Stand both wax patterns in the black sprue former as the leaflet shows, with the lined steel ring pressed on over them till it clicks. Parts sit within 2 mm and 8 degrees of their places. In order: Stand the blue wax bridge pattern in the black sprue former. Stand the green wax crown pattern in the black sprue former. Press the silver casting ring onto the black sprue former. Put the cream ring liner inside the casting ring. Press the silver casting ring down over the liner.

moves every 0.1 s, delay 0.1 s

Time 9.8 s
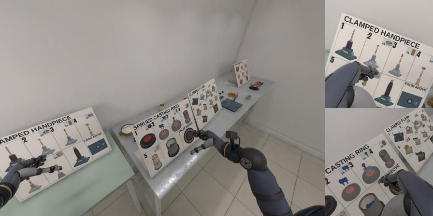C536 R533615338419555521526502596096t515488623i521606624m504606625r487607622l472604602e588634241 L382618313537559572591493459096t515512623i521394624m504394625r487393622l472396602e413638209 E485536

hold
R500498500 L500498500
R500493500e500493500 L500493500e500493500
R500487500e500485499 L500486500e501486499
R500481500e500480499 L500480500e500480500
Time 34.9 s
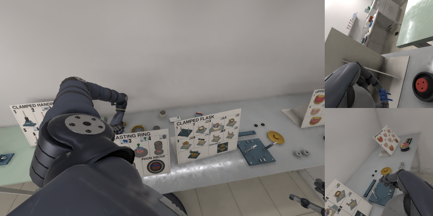C549 R607611262472555579595502532096t515488623i521606624m504606625r487607622l472604602e556630162 L426674346523589460556521580012t515472624i515434625m506454562r490458556l478458551e412577338 E541549

L491502500502519501500
L491502501503518501500
L491502501503518501500
L492503501503519501500
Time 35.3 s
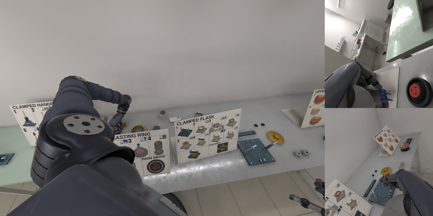C549 R607611262472555579595502532096t515488623i521606624m504606625r487607622l472604602e556630162 L421675346511590458576520562012t515472624i515434625m506454562r490458556l478458551e412575338 E541549

L493503502503519500500
L493503503503519500500
L493504503503518500500
L495506502503517500500e501497502
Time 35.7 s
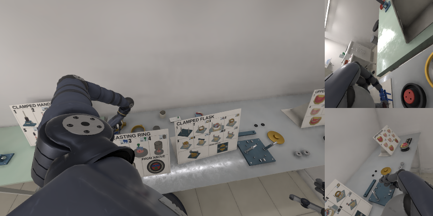C549 R607611262472555579595502532096t515488623i521606624m504606625r487607622l472604602e556630162 L418677347500592460589518541012t515472624i515434625m506454562r490458556l478458551e411575338 E541549

L496507502503515500500
L498508503502512500500
L498509502501509499500
L499507501501505499500
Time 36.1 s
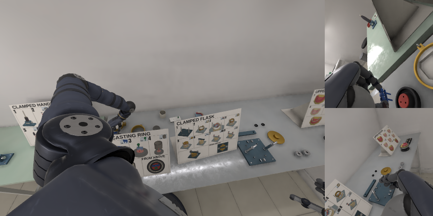C549 R607611262472555579595502532096t515488623i521606624m504606625r487607622l472604602e557630162 L416679348492593465596516521012t515472624i515434625m506454562r490458556l478458551e411574338 E541549

hold
hold
hold
L501505500500500501500
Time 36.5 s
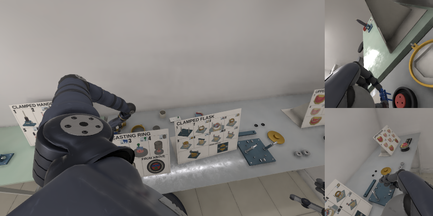C549 R607611262472555579595502532096t515488623i521606624m504606625r487607622l472604602e557630162 L415681349491594466597515516012t515472624i515434625m506454562r490458556l478458551e412575338 E541549

L501510500501501502500
L501512500
L501511501
L501508501500500501500
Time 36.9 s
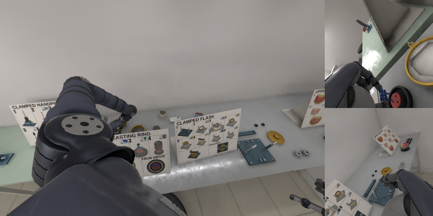C549 R607611262472555579595502532096t515488623i521606624m504606625r487607622l472604602e557629162 L416685349489594467597517516012t515472624i515434625m506454562r490458556l478458551e414577339 E541549

L500505500
hold
L500501500
hold
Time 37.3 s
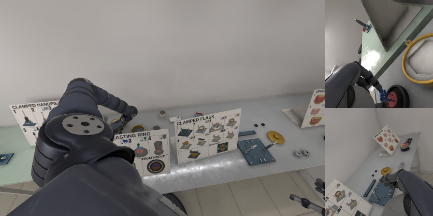C549 R607611262472555579595502532096t515488623i521606624m504606625r487607622l472604602e557630162 L416687349488594467597518516012t515472624i515434625m506454562r490458556l478458551e416579340 E541549

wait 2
L500500500
L500501500
L500502500
L500502499
L500502499
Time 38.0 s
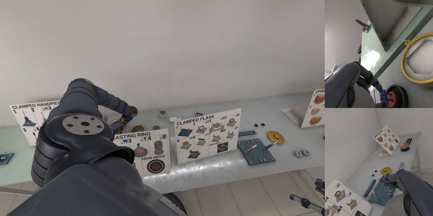C549 R607611262472555579595502532096t515488623i521606624m504606625r487607622l472604602e557629162 L416688349488594467597518516012t515472624i515434625m506454562r490458556l478458551e417580340 E541549

L501503500
hold
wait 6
L500501500
L500503500
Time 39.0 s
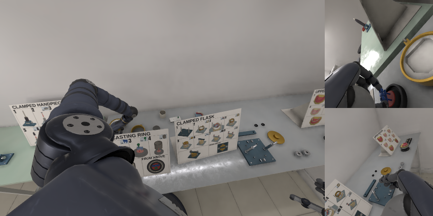C549 R607611262472555579595502532096t515488623i521606624m504606625r487607622l472604602e557629162 L416689349488594467597518516012t515472624i515434625m506454562r490458556l478458551e417581340 E541549

L500504500
L500503500
hold
hold
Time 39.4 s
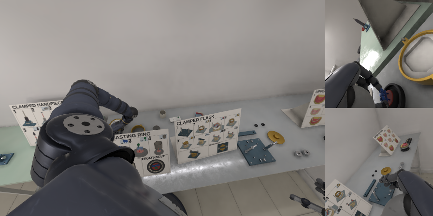C549 R607611262472555579595502532096t515488623i521606624m504606625r487607622l472604602e557629162 L416690349488594467597518516012t515472624i515434625m506454562r490458556l478458551e418582340 E541549

Lt501491498i501509498r500499500
Lt500497499i500503499r500499500
Lt500501500i500499500r500501500
Lt500502500i500498500r500501500
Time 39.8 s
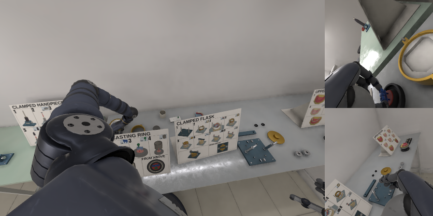C549 R607611262472555579595502532096t515488623i521606624m504606625r487607622l472604602e557630162 L416690349488594467597518516013t515472624i515434626m506454562r490457556l478458551e418582340 E541549

Lt500503500i500497500
Lt500504500i500496500
Lt500506500i500494500m500501505r500500503l500502504
Li500496500m500501506r500501503l500501503
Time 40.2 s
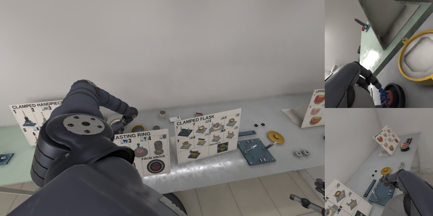C549 R607611262472555579595502532096t515488623i521606624m504606625r487607622l472604602e557629162 L416690349488594467597518516020t515477624i515428626m506455563r490458557l478459551e418582340 E541549

Lm500500506r500501507l501502505
Lm500500506l500501502
Lm500501505l500500502
Lm500500502r500500502l500500502
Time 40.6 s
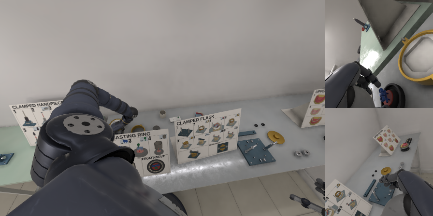C549 R607611262472555579595502532096t515488623i521606624m504606625r487607622l472604602e557629162 L416690349488594467597518516024t515480624i515426626m506456572r490459563l478460556e418582340 E541549

Lm500500502r500500502
Lm500500502
Lr500500502l500500502
L501498500
L502488500500498499500
L503479500500495499500l501500501
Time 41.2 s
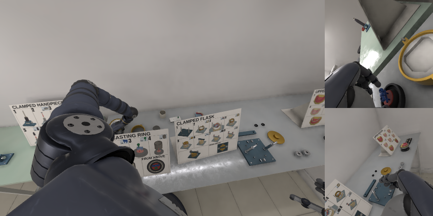C549 R607611262472555579595502532096t515488623i521606624m504606625r487607622l472604602e557630162 L416690349488594467597518516024t515480624i515426626m506456574r490459566l478460559e418581340 E541549

L506481501500490499500l501501501
L510487502500485499500
L513491503499482499500
L515493504499481498500
